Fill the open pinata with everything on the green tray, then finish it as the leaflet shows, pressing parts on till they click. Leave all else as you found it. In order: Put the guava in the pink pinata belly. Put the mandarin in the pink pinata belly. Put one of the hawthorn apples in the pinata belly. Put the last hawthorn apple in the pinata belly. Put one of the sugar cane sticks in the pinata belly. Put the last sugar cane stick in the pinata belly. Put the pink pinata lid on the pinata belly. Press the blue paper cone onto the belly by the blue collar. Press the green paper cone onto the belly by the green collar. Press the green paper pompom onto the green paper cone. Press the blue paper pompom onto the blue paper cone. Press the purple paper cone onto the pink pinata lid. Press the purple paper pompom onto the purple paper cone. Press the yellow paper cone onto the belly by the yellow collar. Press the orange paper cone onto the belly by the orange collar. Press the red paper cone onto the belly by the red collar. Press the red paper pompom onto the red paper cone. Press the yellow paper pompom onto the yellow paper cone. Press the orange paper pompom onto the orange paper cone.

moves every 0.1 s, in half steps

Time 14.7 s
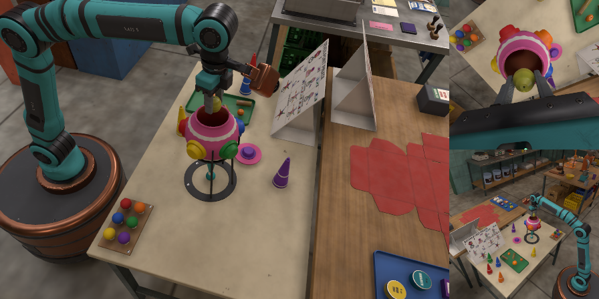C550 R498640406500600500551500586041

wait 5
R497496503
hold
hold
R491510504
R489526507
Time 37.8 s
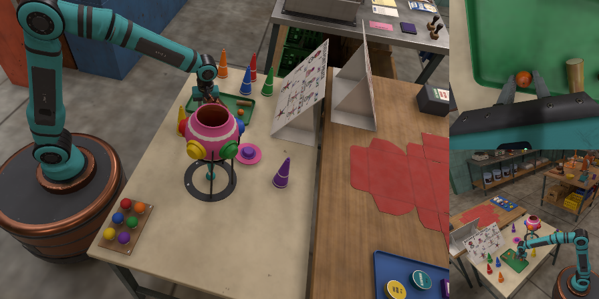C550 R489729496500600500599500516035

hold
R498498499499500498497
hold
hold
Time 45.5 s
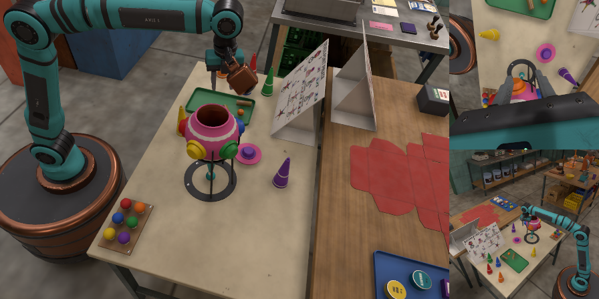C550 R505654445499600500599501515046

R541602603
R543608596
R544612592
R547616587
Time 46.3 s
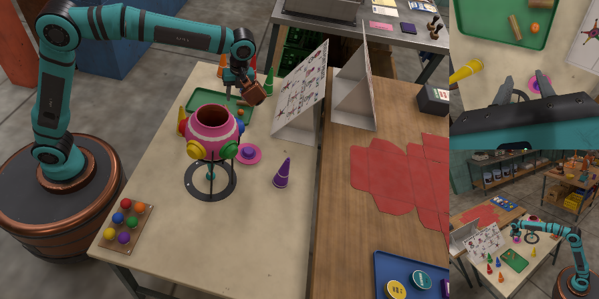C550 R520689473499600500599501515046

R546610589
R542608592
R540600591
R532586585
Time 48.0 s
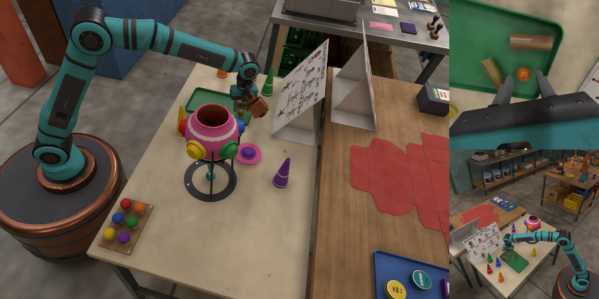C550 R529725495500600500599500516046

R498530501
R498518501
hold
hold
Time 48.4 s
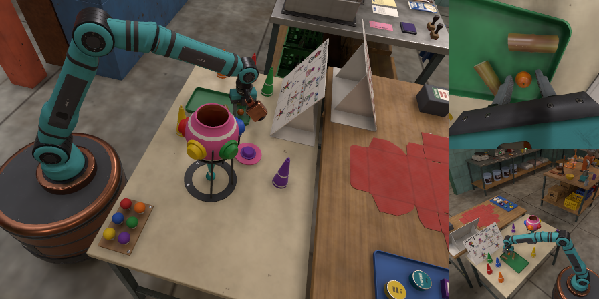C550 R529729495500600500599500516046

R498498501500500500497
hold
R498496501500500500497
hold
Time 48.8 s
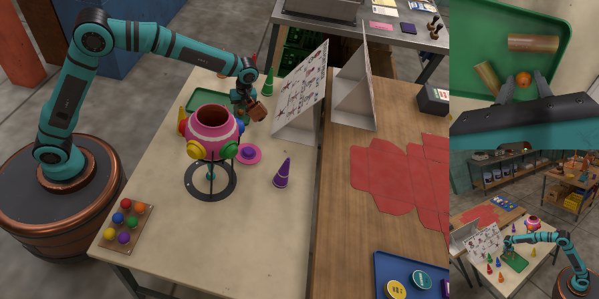C550 R529729495500600500599500516040

R498496501500500500497
hold
R498498501500500500497
hold
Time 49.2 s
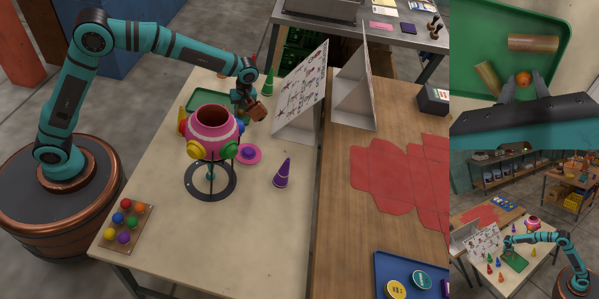C550 R529729495500600500599500516034

R498498501500500500497
hold
R498496501500500500497
hold
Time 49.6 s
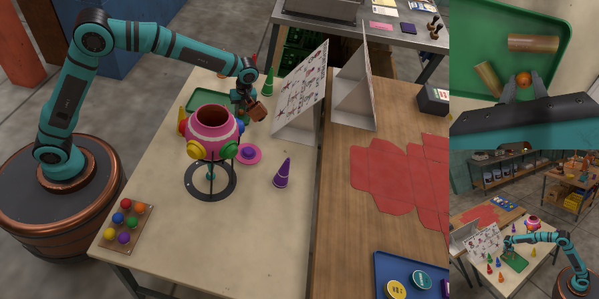C550 R529729495500600500599500516030

R500496500500500500497
hold
hold
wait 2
R498482501
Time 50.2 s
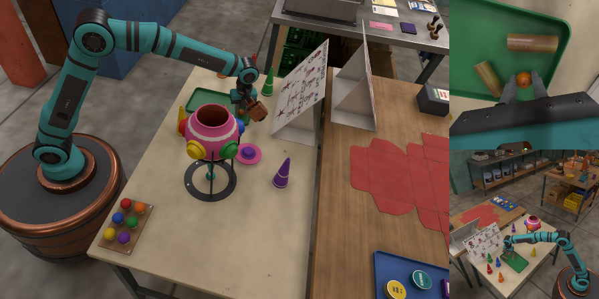C550 R530729495500600500599500516029

R498462499
R497436497
R494418491
R495420487
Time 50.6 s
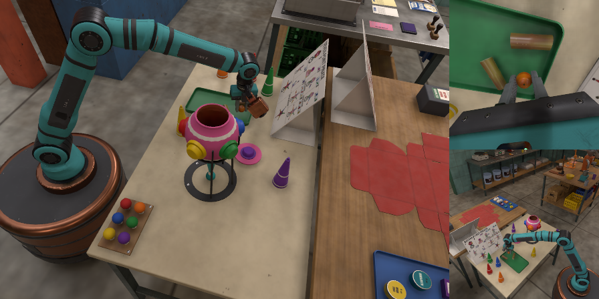C550 R529722494500600500599500516029

R494432483
R495456487
R496476491
hold
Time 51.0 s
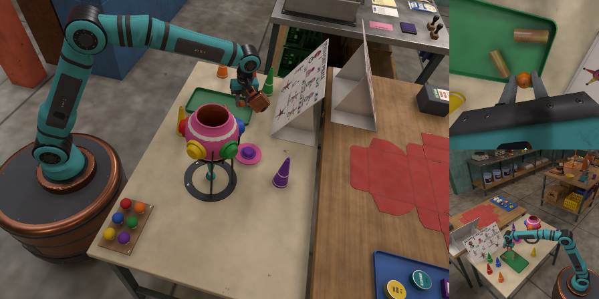C550 R529714492500600500599500516029

hold
hold
R496482491
R494466477498500499500
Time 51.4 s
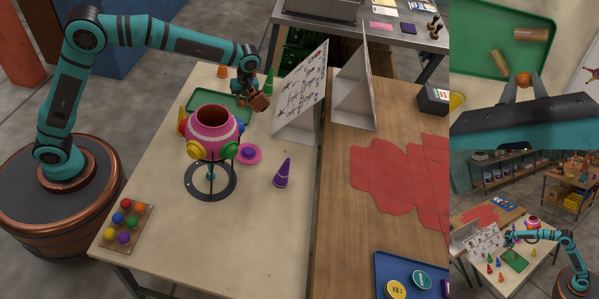C550 R529713491500600500599500516029

R488440455
R483420436
R479404419
R478394408
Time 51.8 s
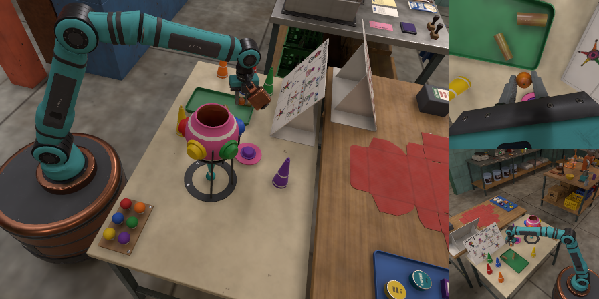C550 R527701482500600499599500516029

R477388405
R477384405499500498500
R478380407499498496500
R479380410501496496500
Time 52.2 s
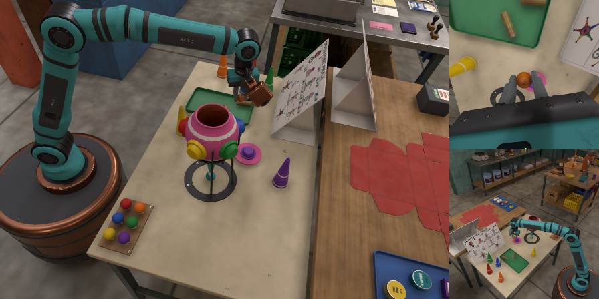C550 R524684467502600500599499516029

R479376412501496496500
R478376415501496496500
R477376413501496496500
R475376411501496496500
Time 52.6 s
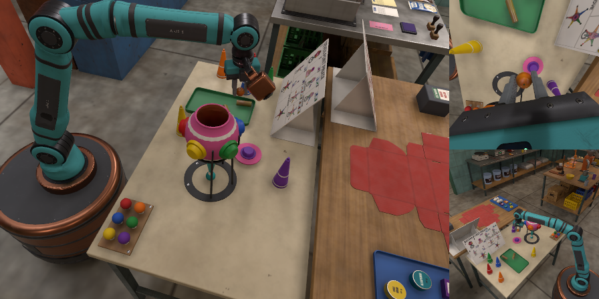C550 R521665453504600501598496519029

R472382406
R468390401499498496500
R462398394
R456408387
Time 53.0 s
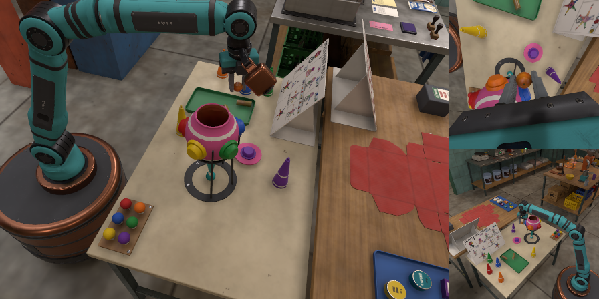C550 R516649438506600501598494520029

R448422379498500501500
R443436374499502504500
R436454372
R434470371498504507500
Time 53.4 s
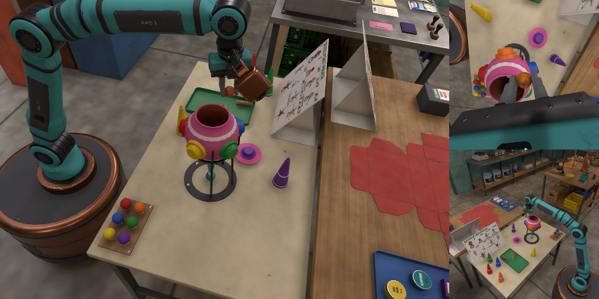C550 R508639418504600501598496519029

R431500377498506507500
R435530391498506507500
R451570424498504507500
R471596458
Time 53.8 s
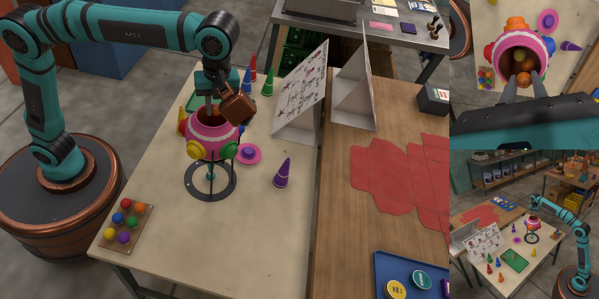C550 R499644402501600500599499516029

R488610485
R495608497
R496590499
R496568501
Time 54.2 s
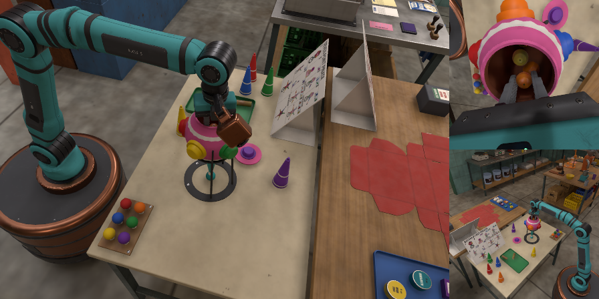C550 R498661401500600500599500516029

R496542501
hold
hold
hold
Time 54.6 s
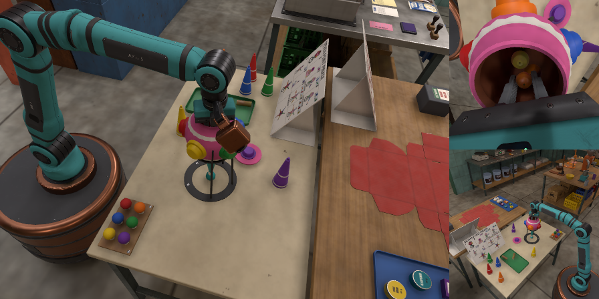C550 R498665401500600499599500516029

hold
R499498502500500500505
hold
hold
R498496501
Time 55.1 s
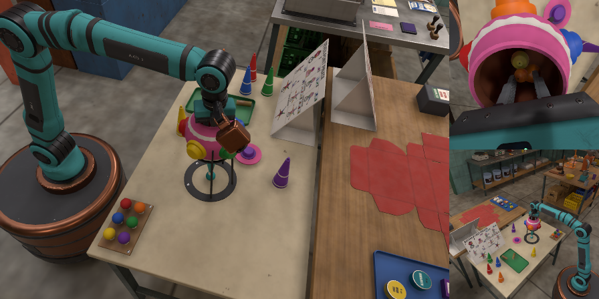C550 R498665401500600500599500516034

R498486501
R496468501
R496438501
R496406501
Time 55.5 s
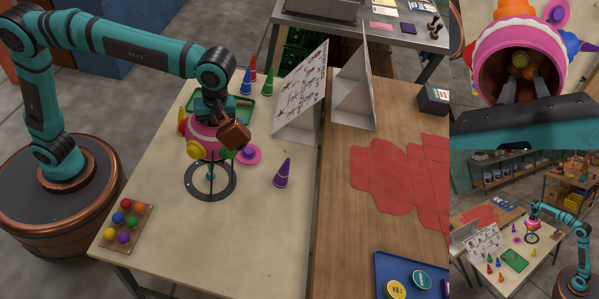C550 R498662401500600500599500516034

R497384511499500498504
R499372527
R499388560500498500500
R501420599
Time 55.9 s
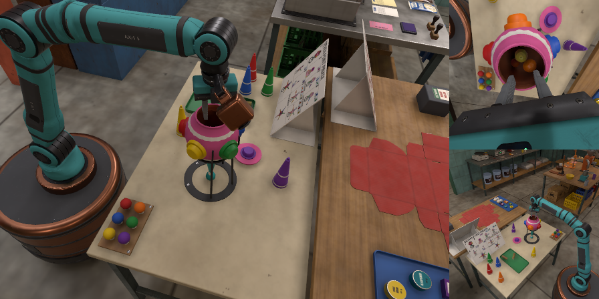C550 R498644404501600499599499516038

R502460629501496502500
R505494647
R506520649501496502505
R507542647
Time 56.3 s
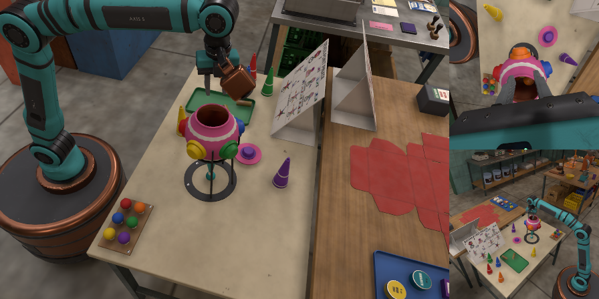C550 R499640425500600499598500518043

R511562640501496502497
R514580633502496499500
R517594622502494499500
R519606613
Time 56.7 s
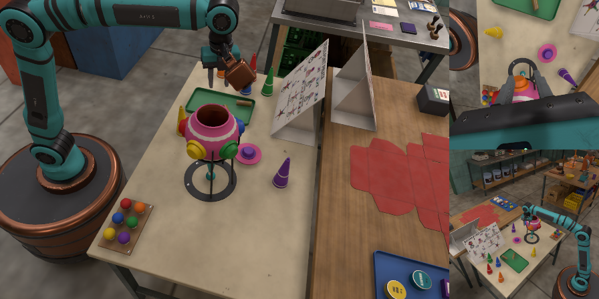C550 R502652445499600499598501520040

R521614604500494500500
R523620597
R524624591499496498500
R524628587501496498500
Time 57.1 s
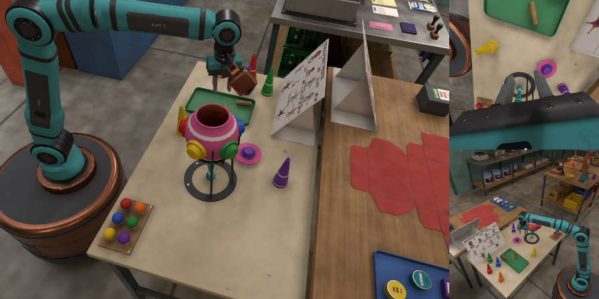C550 R506670461499600499597501523040

R524628585501496498500
R524626585501496498500
R523624589501496498500
R522622593501496498500
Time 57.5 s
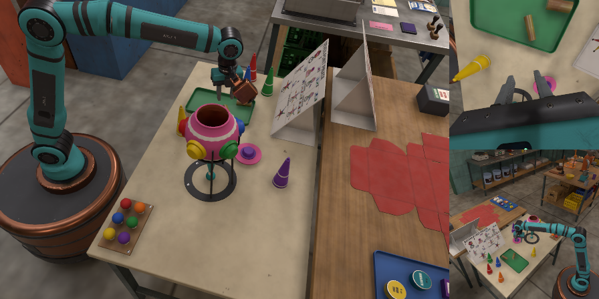C550 R510690474500600499597500525040

R519614598502496499500
R517606599502496499500
R513592590500496500500
R509572574
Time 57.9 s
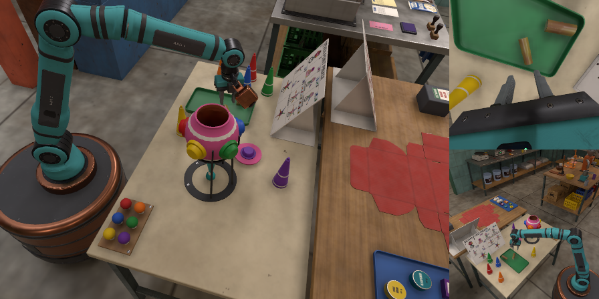C550 R513708488500600500596500527040

R505548552
hold
R499510513
hold
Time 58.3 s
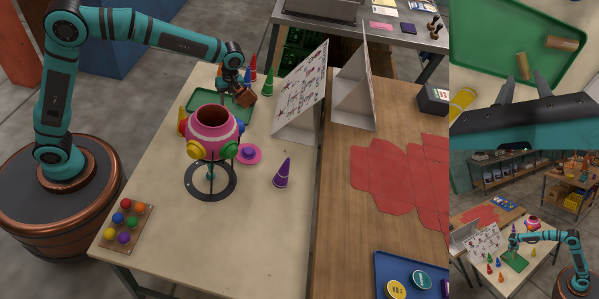C550 R514714495500600499596500528040

hold
hold
R499510502502498499500
R499524502
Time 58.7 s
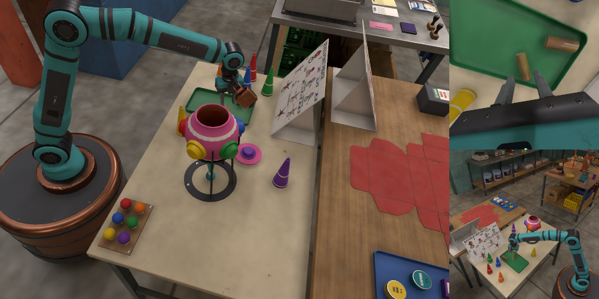C550 R514715495500600500596500528040

R499546502
R499560502
R499562502
R498556501
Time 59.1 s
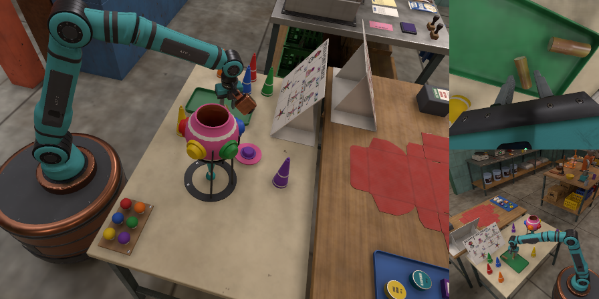C550 R514724495500600500596500529040

R498542501
R498530501
R498518501
hold
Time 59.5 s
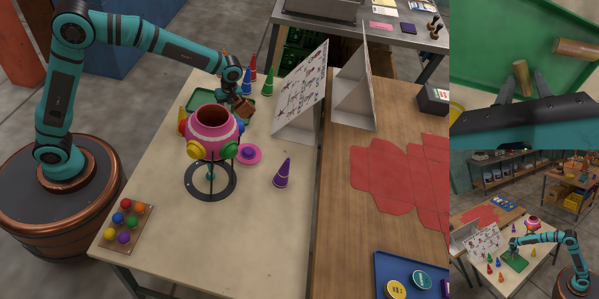C550 R514729496500600500596500529040

hold
R498498501500500500496
hold
hold
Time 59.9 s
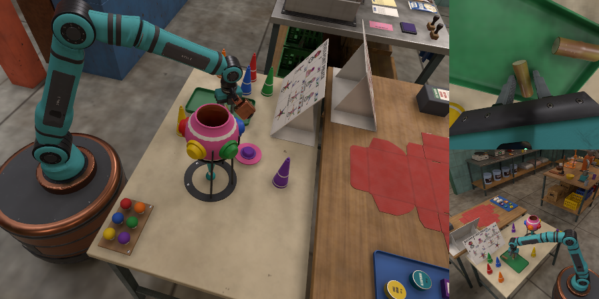C550 R514729496500600500596500529036

R498498501500500500496
hold
R498498501500500500496
hold
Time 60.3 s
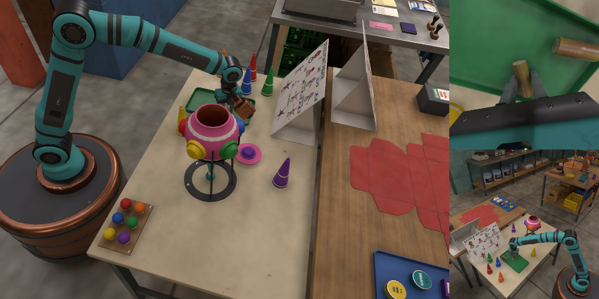C550 R514729496500600500596500529028

R498496501500500500496
hold
R498496501500500500496
hold
